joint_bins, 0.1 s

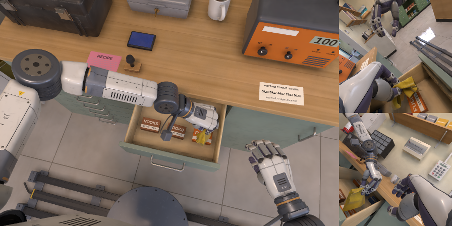R joints 65 106 -112 133 73 27 -11, 380 -306 234, 58 34 -74, 64 38 67, 30, tips 15 24 125, 21 69 125, 4 69 126, -13 70 121, -28 72 109. L joints 82 8 -110 88 97 -22 -19, 450 -173 138, 0 -18 -98, 0 98 -18, 0, tips 16 -37 125, 23 -51 126, 4 -49 125, -13 -47 122, -28 -49 109. Torso joints 664. Base. Camera 225 -125 890, 32 11 -94, 24 -97 -4

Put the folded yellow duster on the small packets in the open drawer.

127 128 128 128 126 129 130 81 128 128 128 128 128 128 128 128 128 128 128 128 128 128 128 114 137 138 128 136 129 103 0 128 128 128 128 128 128 128 128 128 128 128 128 128 128 128 128 128 128 128
